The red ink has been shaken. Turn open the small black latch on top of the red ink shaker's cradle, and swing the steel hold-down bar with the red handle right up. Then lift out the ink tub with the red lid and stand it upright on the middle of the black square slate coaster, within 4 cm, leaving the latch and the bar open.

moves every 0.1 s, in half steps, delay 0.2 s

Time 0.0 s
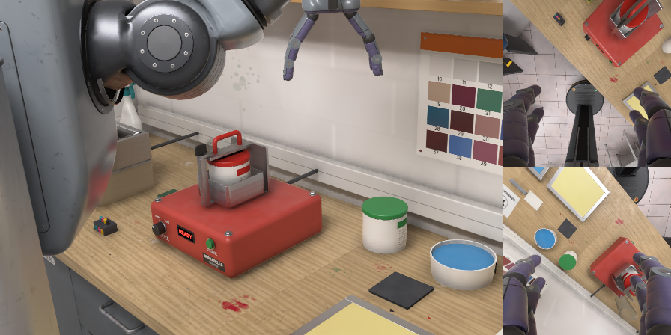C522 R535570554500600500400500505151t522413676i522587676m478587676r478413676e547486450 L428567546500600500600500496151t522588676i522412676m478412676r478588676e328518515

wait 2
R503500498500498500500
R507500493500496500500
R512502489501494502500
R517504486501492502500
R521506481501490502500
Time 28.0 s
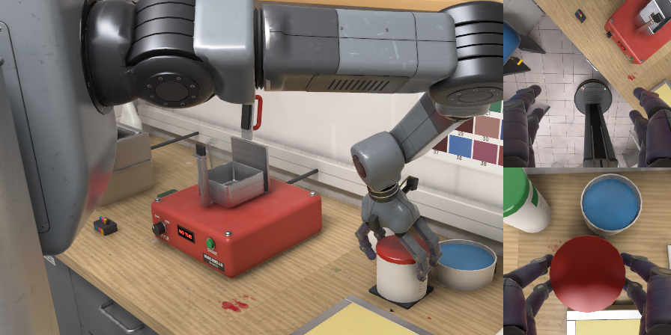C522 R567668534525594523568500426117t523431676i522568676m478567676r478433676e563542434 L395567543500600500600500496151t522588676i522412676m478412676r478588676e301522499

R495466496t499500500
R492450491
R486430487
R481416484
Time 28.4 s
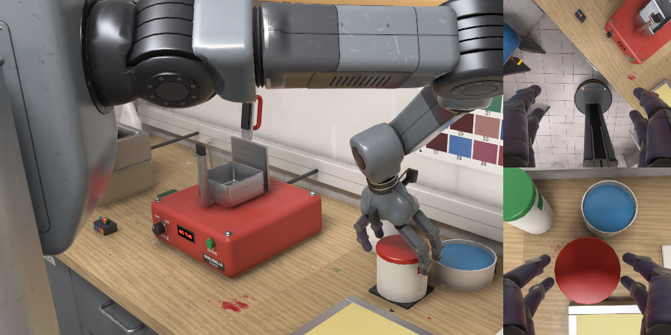C522 R566662533525594523568500426121t522429676i522570676m478570676r478430676e563540433 L396567543500600500600500496151t522588676i522412676m478412676r478588676e301522499

R477410477
R474410477
R475418478e495464457
R479434480
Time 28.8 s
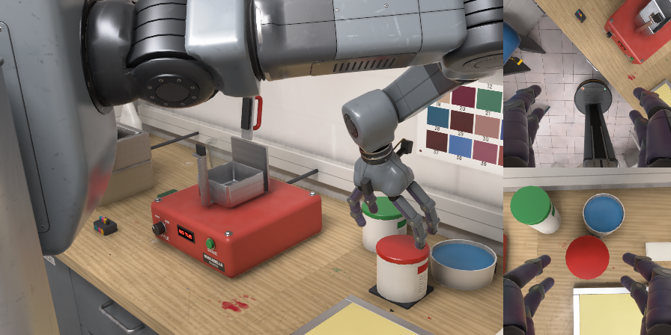C522 R562644529525594524568501426121t522429676i522570676m478570676r478430676e564530425 L395567543500600500600500496151t522588676i522412676m478412676r478588676e301522499

R486454487
R492474491
R496488498
R500496500
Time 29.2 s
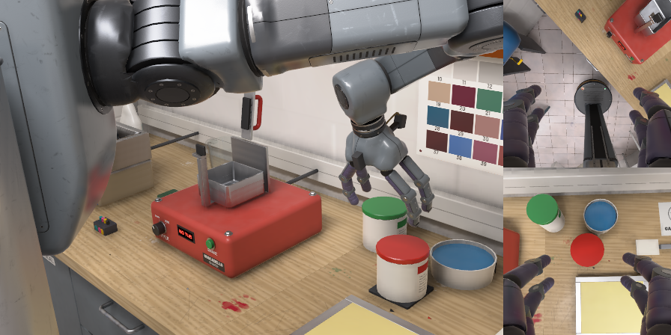C522 R558631525525594524568500426121t522429676i522570676m478570676r478430676e562523417 L395567543500600500600500496151t522588676i522412676m478412676r478588676e301522499

hold
hold
hold
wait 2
R501502502
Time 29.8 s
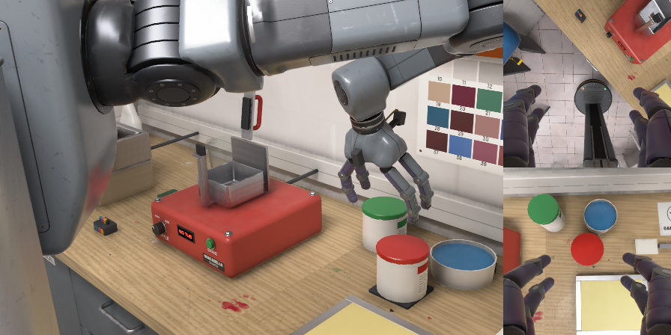C522 R558630525525594523568500426121t522429676i522570676m478570676r478430676e562522416 L395567543500600500600500496151t522588676i522412676m478412676r478588676e301522499

hold
hold
hold
hold
hold
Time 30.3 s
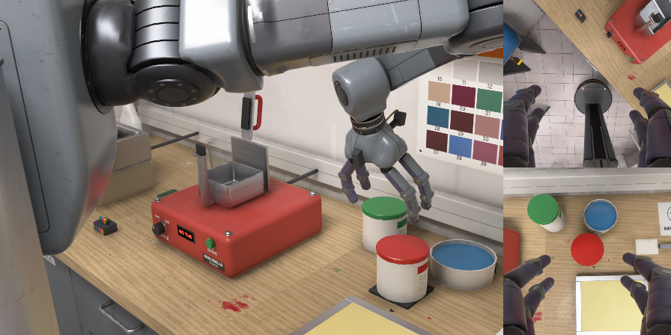C522 R558631525525594523568500426121t522429676i522570676m478570676r478430676e562522417 L395567543500600500600500496151t522588676i522412676m478412676r478588676e301522499

hold
hold
hold
hold
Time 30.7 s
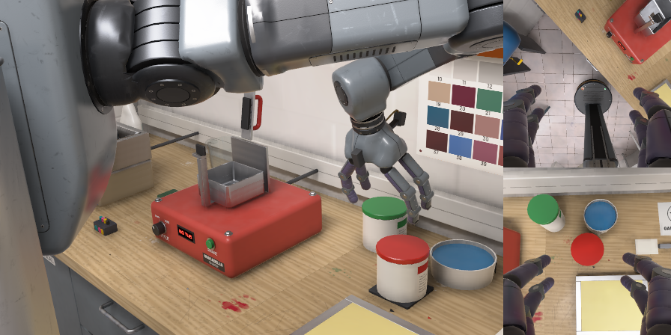C522 R558631525525594523568500426121t522429676i522570676m478570676r478430676e562522417 L395567543500600500600500496151t522588676i522412676m478412676r478588676e301522499

hold
hold
hold
hold
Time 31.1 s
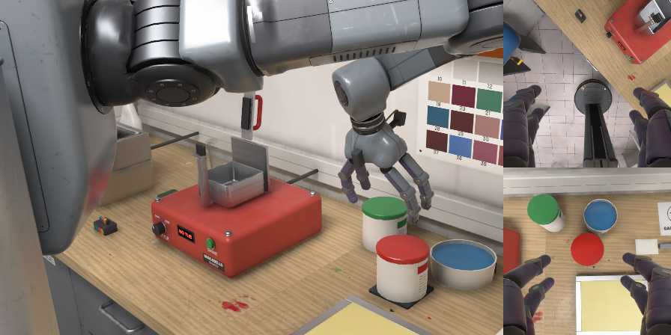C522 R558631525525594523568500426121t522429676i522570676m478570676r478430676e562522417 L395567543500600500600500496151t522588676i522412676m478412676r478588676e301522499

done
